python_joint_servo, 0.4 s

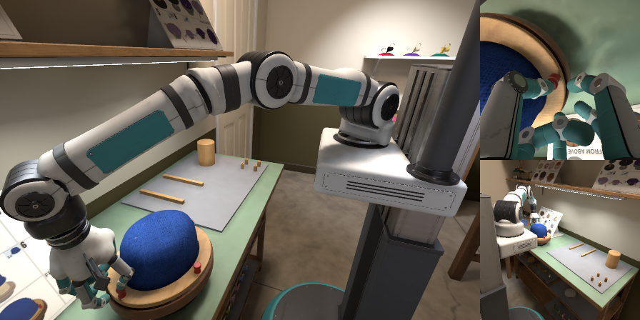R joints -49 72 43 -7 75 40, 528 502 922, -3 -22 -98, 98 20 -7, 40, tips 0 -27 145, 28 -9 146, 17 23 146, -17 23 146, 20 7 93. Torso joints 767. Base. Camera 167 740 1349, 30 -86 -40, -94 -34 2
arm.servo_j([-0.862, 1.259, 0.753, -0.122, 1.317, 0.693])
arm.gripper.move(0.040)
arm.move_thumb(0.000, -0.027, 0.145)
arm.move_index(0.028, -0.009, 0.146)
arm.move_middle(0.017, 0.023, 0.146)
arm.move_ring(-0.017, 0.023, 0.146)
arm.move_little(0.020, 0.007, 0.093)
torso.move(0.767)
base.move(0.000, 0.000, 0.000)

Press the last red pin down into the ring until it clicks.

arm.servo_j([-0.864, 1.258, 0.773, -0.131, 1.292, 0.703])
arm.gripper.move(0.042)
arm.move_thumb(0.000, -0.030, 0.150)
